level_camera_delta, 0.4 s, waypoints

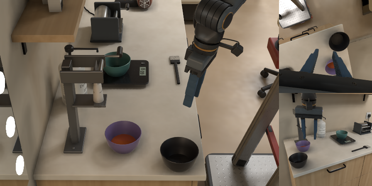R 146 774 1026, -15 99 3, -45 -4 -89, 47. Camera 1853, -1 59 80, 100 1 0

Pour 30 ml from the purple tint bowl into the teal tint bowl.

R421543526499532513497
